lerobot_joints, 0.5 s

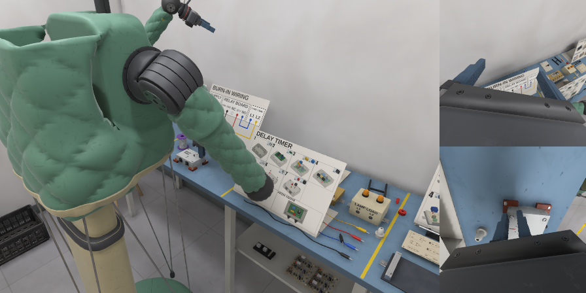R joints 32 13 -68 105 -145 103 145, 538 139 54, 1 0 -100, -95 -31 -1, 18. L joints 50 46 -18 128 -118 83 16, 728 244 656, 74 -45 -51, -56 -82 -9, 110. Torso joints 871. Base. Camera -373 -815 840, 65 59 -49, 67 -74 -1
{"right_j1.pos": 32.4, "right_j2.pos": 13.0, "right_j3.pos": -68.0, "right_j4.pos": 105.3, "right_j5.pos": -144.9, "right_j6.pos": 103.3, "right_j7.pos": 145.2, "right_grip.pos": 17, "left_j1.pos": 50.0, "left_j2.pos": 46.4, "left_j3.pos": -18.4, "left_j4.pos": 128.3, "left_j5.pos": -118.1, "left_j6.pos": 82.8, "left_j7.pos": 16.1, "left_grip.pos": 100, "t1.pos": 871.0, "forward.pos": 0.0, "left.pos": 0.0, "turn_left.pos": 0.0}

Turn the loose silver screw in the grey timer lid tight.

{"right_j1.pos": 34.5, "right_j2.pos": 13.3, "right_j3.pos": -69.7, "right_j4.pos": 105.7, "right_j5.pos": -142.8, "right_j6.pos": 103.3, "right_j7.pos": 146.8, "right_grip.pos": 17, "left_j1.pos": 49.9, "left_j2.pos": 46.5, "left_j3.pos": -18.3, "left_j4.pos": 128.3, "left_j5.pos": -118.0, "left_j6.pos": 82.7, "left_j7.pos": 16.0, "left_grip.pos": 100, "t1.pos": 871.1, "forward.pos": -0.1, "left.pos": 0.1, "turn_left.pos": 0.0}
